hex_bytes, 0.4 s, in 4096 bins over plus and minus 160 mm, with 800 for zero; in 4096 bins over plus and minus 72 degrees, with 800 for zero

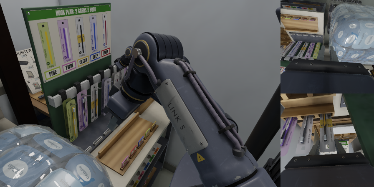R -138 511 1029, -55 77 32, -50 0 -87, 49. L -40 306 335, -35 92 20, -50 0 -86, 17. Base. Camera 721, 4 54 84, 100 -8 0

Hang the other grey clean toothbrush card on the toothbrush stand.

63A8005BE8018058019B1800800800800800800D8B800800800
